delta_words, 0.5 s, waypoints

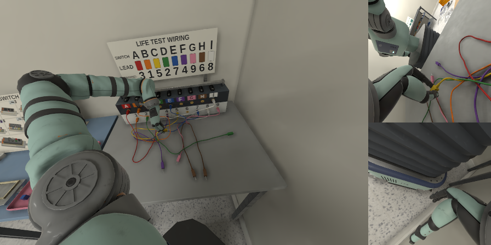R 220 964 -293, 19 88 -44, -23 47 85, 81, tips 13 -10 103, 18 89 104, 3 90 105. L -140 406 391, 29 96 4, -13 0 99, 2, tips 13 -29 104, 13 -49 105, 6 -38 52. Base. Head 41 37. Camera 1347, -7 68 73, 100 10 0

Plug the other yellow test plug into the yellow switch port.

R right 0t500500500i500500500m500500500 L left 38 up 14 away 43 ccw 35 close 2t501492497i501508497m500500500 B500500500
